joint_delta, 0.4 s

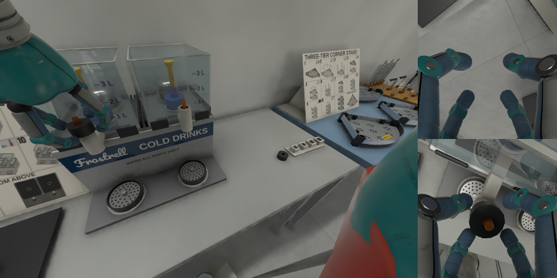R joints 100 22 -95 99 80 -74 -136, 426 -3 977, 29 -7 -95, -55 -83 -11, 44, tips 0 -28 123, 29 0 123, 0 29 124, -28 0 123. L joints 93 105 -122 135 -100 56 -44, 272 428 944, 1 0 -100, 0 -100 0, 45, tips 0 30 123, 29 0 123, 0 -29 123, -29 0 123. Torso joints 504. Base. Head -38 40. Camera 143 -53 1108, 60 -47 -64, -62 -79 0

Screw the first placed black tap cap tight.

R503500495501501506396498t500502500i498500500m500497499r501500500 L499499499499499499501501i501500500m500499500r499500500 B500500500
